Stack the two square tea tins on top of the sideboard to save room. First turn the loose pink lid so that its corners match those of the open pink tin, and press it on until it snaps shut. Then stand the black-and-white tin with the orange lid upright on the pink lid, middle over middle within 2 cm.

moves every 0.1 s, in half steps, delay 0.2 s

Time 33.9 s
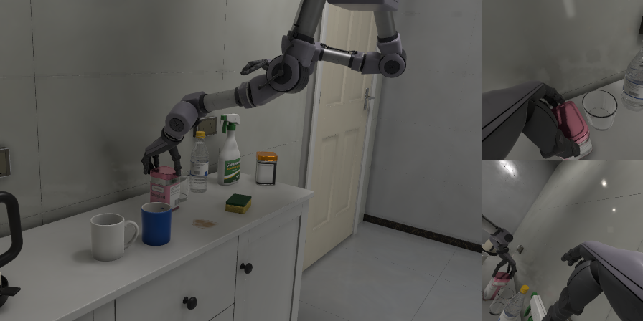C515 R517536675442574465428434479096t515488623i526605625m505606625r484606622l460602603e638509674 L449600592513596524587500451075t515496625i525407626m505407625r485408621l464413610e534519550

hold
hold
hold
L498500499
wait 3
L501506498t504444485i498531498r500509500
L501512498i498531498r500509500
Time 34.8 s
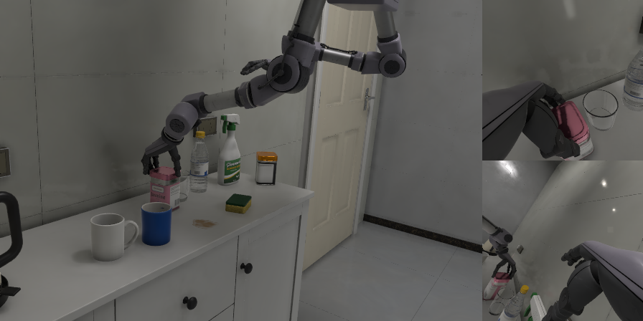C515 R517536675442574465428434479096t515488623i526605625m505606625r484606622l460602603e638509674 L449600592513596524587501451075t515496625i525407626m505407625r485408621l464413610e534519550

L500512500i498531498r500509500
L500512500i498531498r500510500
L503512499i498531498r500510500
L505512498t505444485i498531498r500510500
